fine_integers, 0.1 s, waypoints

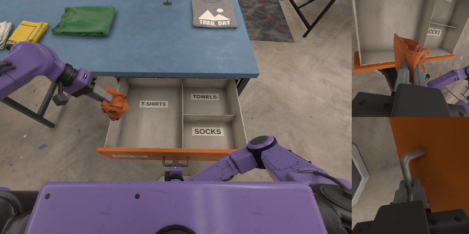R 244 1 671, 63 0 -77, 77 0 63, 14. L 423 249 968, -1 -52 -85, -2 -85 52, 11. Base. Head 0 63. Camera 114 0 1431, 45 0 -89, 0 -100 0
24373,84,67136,18249,18251,6584,1378,42315,24917,96798,25897,-311,-98,1056,0,0,0,5,10996

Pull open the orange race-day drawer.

23697,83,67032,18187,18389,6518,0,42284,24831,96848,26013,-315,-112,567,-83,0,3,5,10953
